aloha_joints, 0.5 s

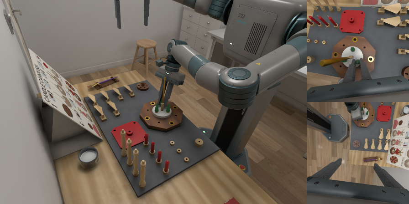R joints 107 59 -83 109 -74 107 -34, 526 -360 343, 0 0 -100, 100 -6 0, 128. L joints 79 5 -95 107 -117 98 117, 526 -58 65, 28 12 -95, 27 -96 -4, 17. Torso joints 753. Base. Camera 952 495 622, -44 -65 -62, -85 52 6
[1.375, 0.094, -1.650, 1.873, -2.042, 1.718, 2.045, 0.13, 1.872, 1.038, -1.447, 1.905, -1.289, 1.876, -0.589, 1.00, 0.753, 0.000, 0.000, 0.000]

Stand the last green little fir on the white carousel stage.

[1.373, 0.095, -1.651, 1.872, -2.044, 1.716, 2.044, 0.24, 1.873, 1.040, -1.446, 1.907, -1.288, 1.876, -0.587, 1.00, 0.753, 0.000, 0.000, 0.000]
